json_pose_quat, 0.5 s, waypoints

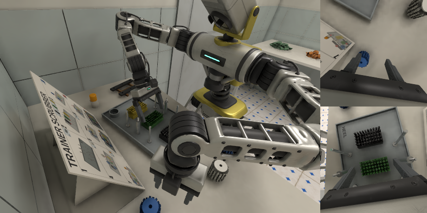R 352 -53 76, -10 44 -89, 98 22 0, 109. L 506 246 106, 0 0 -100, -44 90 0, 68. Base. Camera 664 355 511, -51 -60 -61, -79 61 7
{"right": {"position": [0.352, -0.053, 0.076], "rotation": [0.182, -0.607, -0.760, -0.146], "gripper": 0.109}, "left": {"position": [0.506, 0.246, 0.106], "rotation": [0.001, 0.223, -0.975, 0.000], "gripper": 0.068}, "base": [0.000, 0.000, 0.000]}

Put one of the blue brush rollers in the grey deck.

{"right": {"position": [0.300, -0.014, 0.139], "rotation": [0.117, -0.618, -0.772, -0.093]}, "left": {"position": [0.551, 0.234, 0.088], "rotation": [0.000, 0.539, -0.842, 0.003]}}
